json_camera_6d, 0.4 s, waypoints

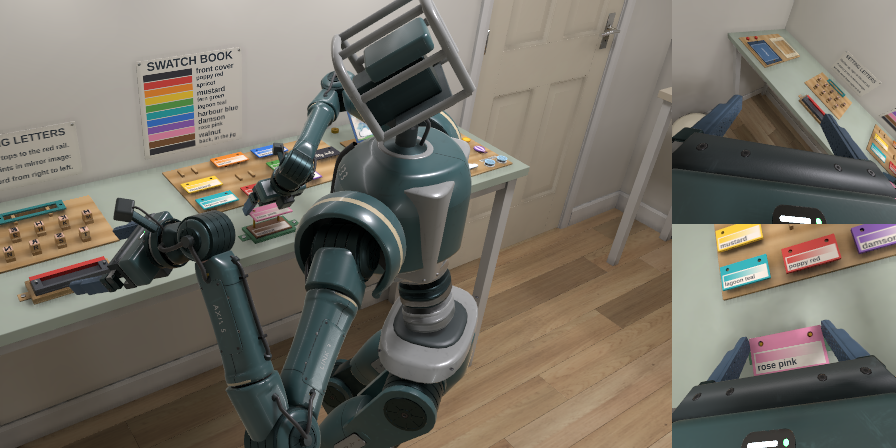R -169 -47 1643, -40 37 84, 82 -26 50, 99. L -351 52 1014, -85 17 50, 29 -64 71, 110. Base. Camera 934, 7 -84 -54
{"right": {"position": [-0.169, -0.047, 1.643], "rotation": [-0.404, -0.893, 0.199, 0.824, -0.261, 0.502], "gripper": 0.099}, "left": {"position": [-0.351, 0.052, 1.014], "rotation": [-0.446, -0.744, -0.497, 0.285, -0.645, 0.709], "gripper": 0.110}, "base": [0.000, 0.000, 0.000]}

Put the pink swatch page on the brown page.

{"right": {"position": [-0.169, -0.039, 1.648], "rotation": [-0.404, -0.893, 0.198, 0.824, -0.261, 0.503], "gripper": 0.086}, "left": {"position": [-0.351, 0.052, 1.014], "rotation": [-0.446, -0.744, -0.497, 0.285, -0.645, 0.709], "gripper": 0.110}, "base": [0.000, 0.000, 0.000]}
